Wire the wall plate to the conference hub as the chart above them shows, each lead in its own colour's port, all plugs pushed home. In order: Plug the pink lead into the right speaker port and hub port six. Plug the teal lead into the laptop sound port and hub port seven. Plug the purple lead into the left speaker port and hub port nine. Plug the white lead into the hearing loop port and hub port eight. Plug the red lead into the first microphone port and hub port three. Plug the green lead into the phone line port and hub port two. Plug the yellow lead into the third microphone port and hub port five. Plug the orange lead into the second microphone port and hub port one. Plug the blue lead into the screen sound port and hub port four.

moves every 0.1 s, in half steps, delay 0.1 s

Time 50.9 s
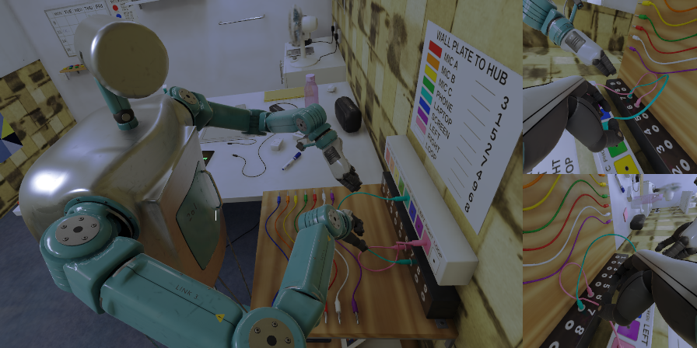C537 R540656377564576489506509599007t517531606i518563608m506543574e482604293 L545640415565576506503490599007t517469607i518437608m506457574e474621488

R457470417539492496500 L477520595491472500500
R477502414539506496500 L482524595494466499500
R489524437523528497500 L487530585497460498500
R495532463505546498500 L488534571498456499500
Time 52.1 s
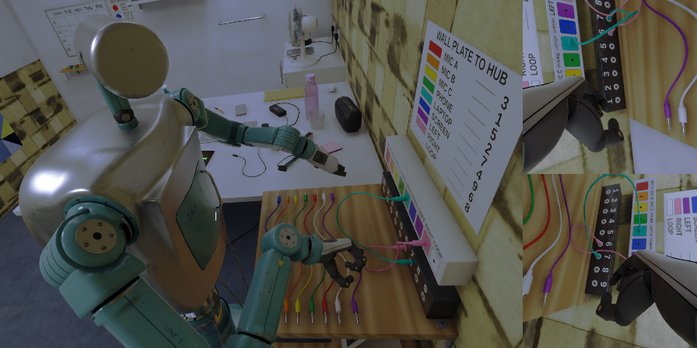C537 R530661354547575453575495566007t517531606i518563608m506543574e461632291 L536660455535576555421492561007t517469607i518437608m506457574e450632495

R504534500490554515500 L503538511506454506500
R504534500492554514500 L503542511506454506500
R505538498494556515500 L503548511504454505500
R506544497496554516500 L503552511503456506500
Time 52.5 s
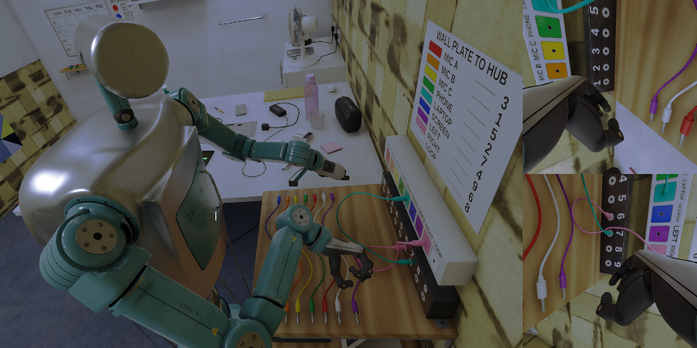C537 R530668353515574435595507530007t517531606i518563608m506543574e466636310 L536668458510574566406486530007t517469607i518437608m506457574e455640482

R508552498499548513500 L504558509502464505500
R506558497500540512500 L503562506501474503500
R502556497501524507500 L500552504502486501500
R500544500499510502500 L499536502
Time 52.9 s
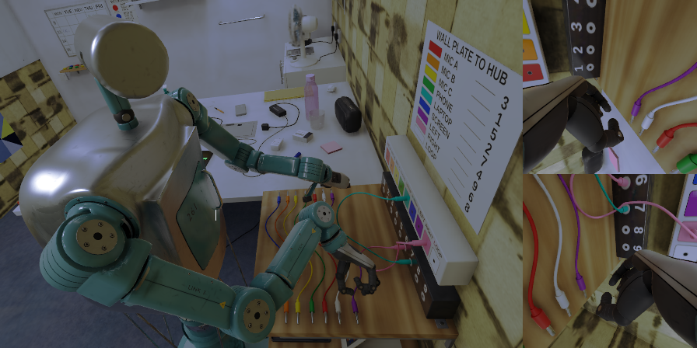C537 R530679352485573434598517497007t517531606i518563608m506543574e468636326 L535681460492573567402483506007t517469607i518437608m506457574e457644472

R500526500 L500518500
hold
hold
hold
R497514501502498501500 L497516501
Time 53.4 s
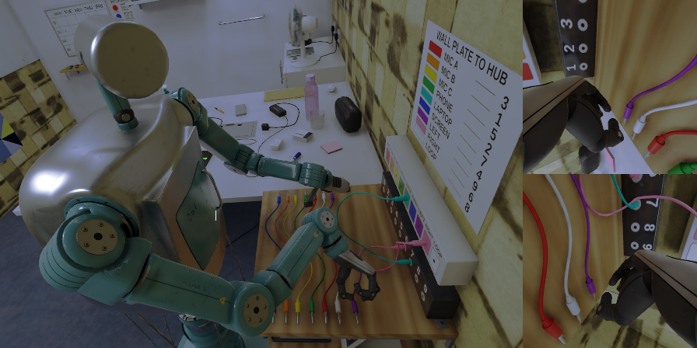C537 R530684352484573434598517495007t517531606i518563608m506543574e468636329 L535684460491573568402483506007t517469607i518437608m506457574e457645470

R495528502 L495530502497502501500
R496532500500498500500 L496534500
R497528501e499500502 L497528501
R500520500e504496500 L500520500
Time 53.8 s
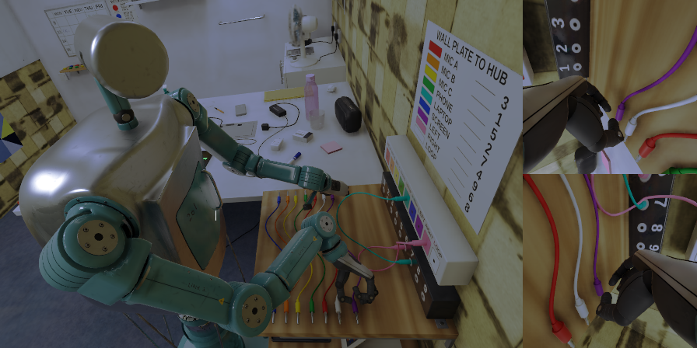C537 R529689352484573434598518496007t517531606i518563608m506543574e466638330 L535689460491574567402482507007t517469607i518437608m506457574e455646470

R503512499501500498500e505494498 L503512499501500498500
R506508501500500491500e507496495 L513508498500500491500
R509506500500500484500e503498495 L523506497500500484500
R512504500499500481500e497504496 L526504498499500481500
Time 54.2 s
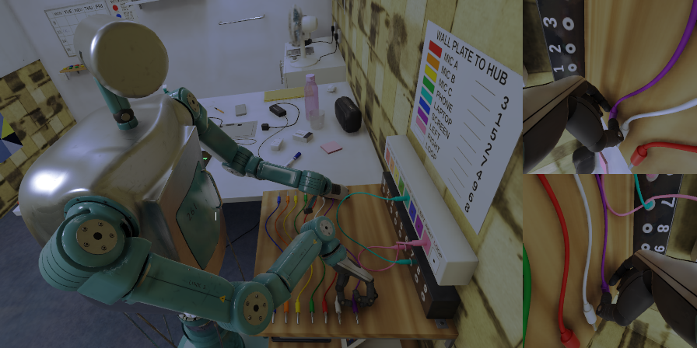C537 R530692352486574434599515496007t517531606i518563608m506543574e468636329 L536692460493574567401485507007t517469607i518437608m506457574e455646469

R510504499499500481500 L523504499497500480500
R507504499500500488500 L513506501
R503504499 L504506500500500496500
L500506500t502500500
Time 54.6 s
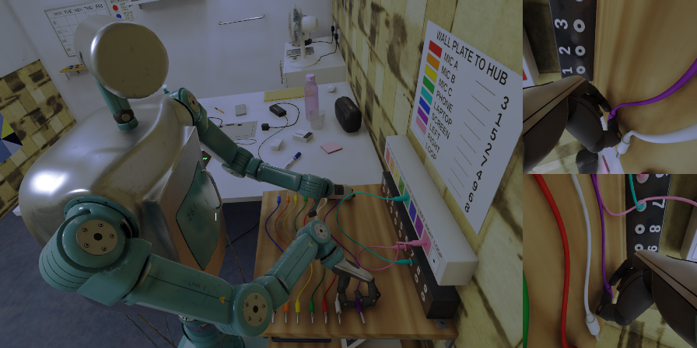C537 R532693352495574433600503496007t517531606i518563608m506543574e467637329 L541693459502575566400497507007t516469606i518437608m506457574e455646469

hold
hold
Rt500501500i500497500 L497504501t500498500i500503500
Rt500504500i500495500 Lt500495500i501505500
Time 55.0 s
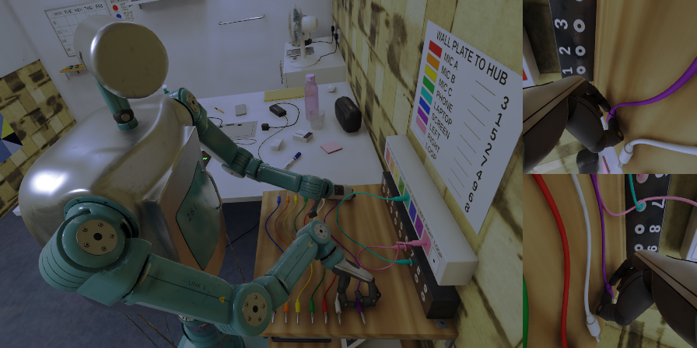C537 R532693352496575434600503496007t517531606i518563608m506543574e467637329 L541693459503574567400498507007t518469606i518437608m506457574e455646468

hold
Ri500495500 Li501505500
Rt500501500i500495500 Lt500501499i500502499
Rt500499499i500499499 Lt500498498i500504498m500500498
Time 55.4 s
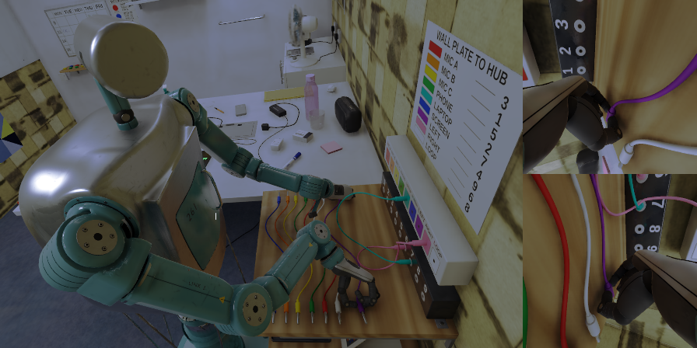C537 R532693352496575434600503496002t517534607i518560608m506543574e467637329 L541693459503575567400498507002t518465607i518440608m506457574e455646469

Rt501502498i501496498m500500498 Lt500495496i501507496m500500497
Rt501506496i501494496m500500497 Lt501493496i502507496m500500497
Rt501507496i501493496m500500497 Lt501493497i502508496m500500497
Rt501508497i502492497m500500497 Lm500500497
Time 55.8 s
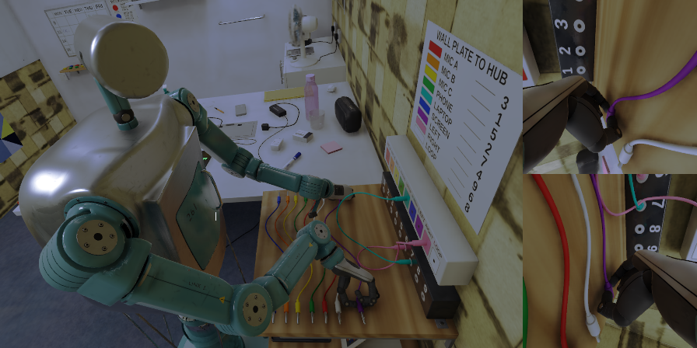C537 R532693352495575434600503496002t518534606i518559607m506543573e467637329 L541693459503575567400498507001t518465605i518441607m506457572e455646469

Rm500500497 Lm500500497
Rm500500497 Li501509496m500500497
Ri501491496m500500497 Lm500500497
R499500502m500500497 L497502501
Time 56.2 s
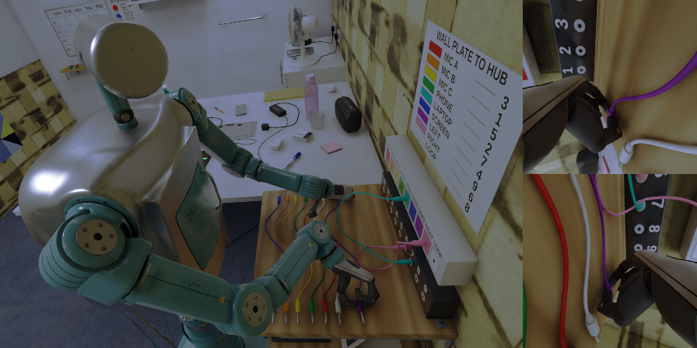C537 R532693352496575434600503496001t518535606i519558608m506543569e467637329 L541693459503575567400498507001t518465605i519441607m506457568e455646469

R496486503 L496486500499502502500m500500497
R489468503500496500500m500500497 L488468498499504502500
R465454513500484500500t500505497i501494496m500500497 L463454493499514502500t500495498i501506497m500500497
R437450522501472503500t500503498i501496497 L434452486501528503500t500498499i500504498m500499498
